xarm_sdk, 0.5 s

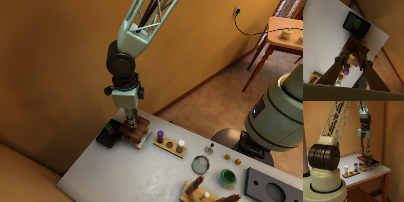R 687 456 171, 0 0 -100, 39 -92 0, 37. Camera 416 755 771, 32 -56 -76, -88 -47 -2
arm.set_servo_cartesian([687.0, 455.6, 170.9, 180.0, -0.1, 23.1])
arm.set_gripper_position(177)

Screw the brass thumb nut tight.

arm.set_servo_cartesian([687.2, 455.1, 170.3, 179.9, -0.1, 21.9])
arm.set_gripper_position(112)
